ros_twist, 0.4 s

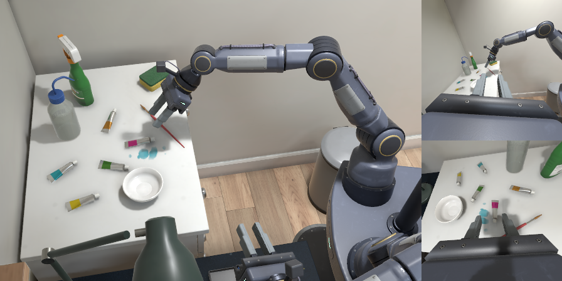R 719 -124 920, 59 34 -74, 40 -91 -10, 46. L 432 288 1072, 43 -90 -7, -87 -39 -32, 26. Camera 459 756 1915, 7 -63 -77, -99 -12 1

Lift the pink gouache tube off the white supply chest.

right_twist: {linear: {x: 0.052, y: 0.029, z: -0.051}, angular: {x: -0.24, y: 0.14, z: -0.24}}
right_gripper: {position: 0.046}
left_twist: {linear: {x: 0.000, y: 0.002, z: 0.000}, angular: {x: 0.00, y: 0.00, z: 0.00}}
left_gripper: {position: 0.026}
